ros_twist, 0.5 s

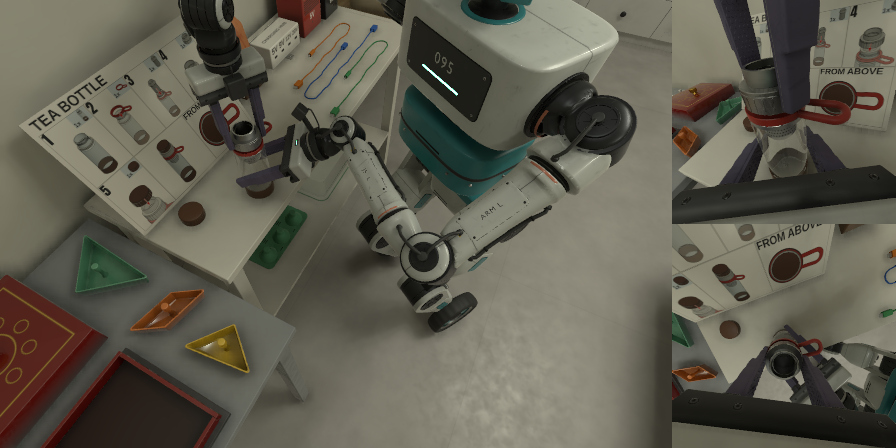R 479 -178 175, 0 0 -100, -100 -5 0, 61. L 495 -189 70, 76 -48 -44, -53 -85 0, 67. Base. Camera 591 416 718, -26 -48 -84, -87 49 -1

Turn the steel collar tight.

right_twist: {linear: {x: -0.001, y: 0.000, z: 0.001}, angular: {x: 0.00, y: 0.00, z: 0.00}}
right_gripper: {position: 0.084}
left_twist: {linear: {x: 0.000, y: 0.000, z: 0.000}, angular: {x: 0.00, y: 0.00, z: 0.00}}
left_gripper: {position: 0.053}
cmd_vel: {linear: {x: 0.000, y: 0.000}, angular: {z: 0.000}}
